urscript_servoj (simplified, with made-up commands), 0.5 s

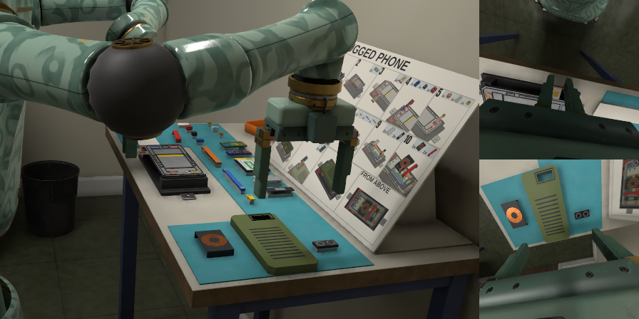R joints 112 66 -87 98 -128 122 -99, 529 -386 110, 1 0 -100, 100 1 1, 110. L joints 112 11 -97 122 121 -99 142, 361 -3 35, 1 0 -100, -2 100 0, 19. Torso joints 182. Base. Camera 167 -1055 403, 35 88 -33, 94 -34 10
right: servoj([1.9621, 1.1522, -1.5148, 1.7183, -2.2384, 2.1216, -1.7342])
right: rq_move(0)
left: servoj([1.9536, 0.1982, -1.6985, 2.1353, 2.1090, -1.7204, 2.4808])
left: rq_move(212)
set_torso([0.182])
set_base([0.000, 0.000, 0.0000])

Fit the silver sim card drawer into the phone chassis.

left: servoj([1.9524, 0.2016, -1.6976, 2.1220, 2.1118, -1.7233, 2.4659])
left: rq_move(255)
set_base([0.000, 0.000, -0.0003])
